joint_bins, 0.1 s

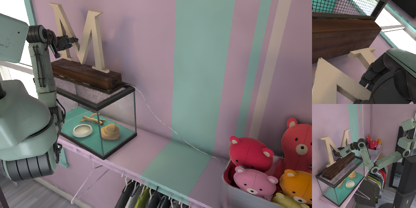R joints -93 67 98 -20 -96 -107, 174 732 523, 79 61 -6, -55 66 -50, 24, tips 21 34 149, 27 77 150, 5 77 150, -16 76 146. Torso joints 840. Camera 270 -574 864, 21 85 -49, 97 -25 0

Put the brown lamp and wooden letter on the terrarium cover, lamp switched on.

128 128 127 128 129 128 21 127 127 128 128 128 128 128 128 128 128 127 128 128
